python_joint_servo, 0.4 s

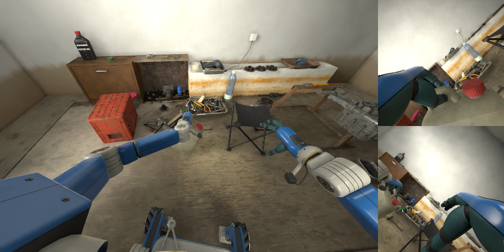R joints -7 57 -2 136 30 -37 30, 516 -240 454, 58 21 -79, 74 27 61, 96, tips 15 -12 123, 21 106 124, 4 106 125. L joints 45 30 -57 78 -17 -54 84, 740 110 291, 54 5 -84, -84 -7 -54, 0, tips 14 -42 124, 21 -57 125, 4 -56 124. Torso joints 63. Base. Head 9 44. Camera 133 12 857, 71 11 -70, 15 -99 0
right.servo_j([-0.116, 0.996, -0.030, 2.371, 0.528, -0.639, 0.521])
right.gripper.move(0.096)
right.move_thumb(0.015, -0.012, 0.123)
right.move_index(0.021, 0.106, 0.124)
right.move_middle(0.004, 0.106, 0.125)
left.servo_j([0.778, 0.518, -0.988, 1.356, -0.293, -0.937, 1.465])
left.gripper.move(0.000)
left.move_thumb(0.014, -0.042, 0.124)
left.move_index(0.021, -0.057, 0.125)
left.move_middle(0.004, -0.056, 0.124)
torso.move(0.063)
base.move(0.000, 0.000, 0.000)
head.move(0.155, 0.772)

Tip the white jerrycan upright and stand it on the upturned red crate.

right.servo_j([-0.115, 0.998, -0.028, 2.373, 0.530, -0.641, 0.523])
left.servo_j([0.752, 0.628, -1.054, 1.614, -0.226, -0.845, 1.381])
left.move_thumb(0.015, -0.045, 0.123)
torso.move(0.062)
